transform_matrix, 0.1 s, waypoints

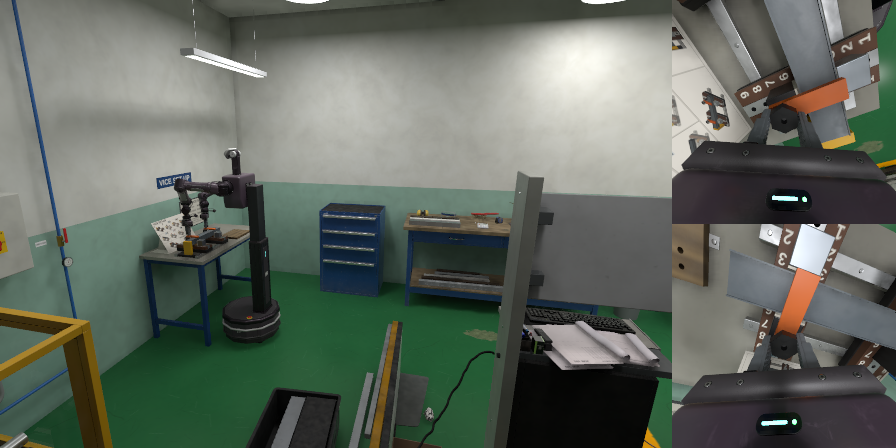R 464 -106 174, 0 0 -100, -38 92 0, 34. L 468 157 174, 1 0 -100, -87 49 0, 37. Base. Camera -1499 2828 1052, 23 -94 -25, -97 -24 0
right matrix: -0.924 -0.382 -0.002 0.464 -0.382 0.924 0.003 -0.106 0.000 0.004 -1.000 0.174; gripper: 0.034
left matrix: -0.494 -0.869 0.005 0.468 -0.869 0.494 0.002 0.157 -0.005 -0.004 -1.000 0.174; gripper: 0.037
base: 0.000 0.000 0.000

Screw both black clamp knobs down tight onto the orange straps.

right matrix: -0.931 -0.365 -0.002 0.464 -0.365 0.931 0.004 -0.106 0.000 0.004 -1.000 0.174; gripper: 0.024
left matrix: -0.508 -0.862 0.003 0.467 -0.862 0.508 -0.001 0.155 -0.001 -0.003 -1.000 0.174; gripper: 0.027
